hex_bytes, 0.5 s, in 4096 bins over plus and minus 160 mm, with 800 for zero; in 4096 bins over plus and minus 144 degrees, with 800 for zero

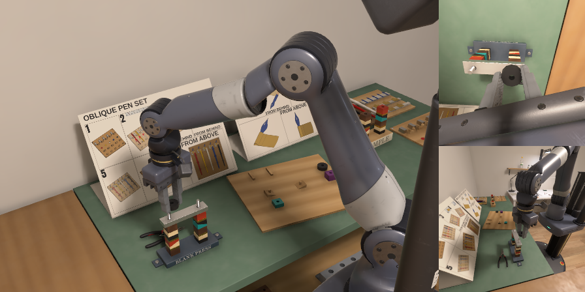R -142 699 897, 0 100 0, -63 0 -78, 30. Base. Camera 876, -2 52 85, 100 4 0

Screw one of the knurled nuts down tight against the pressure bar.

76580D899800800800FCE800800800
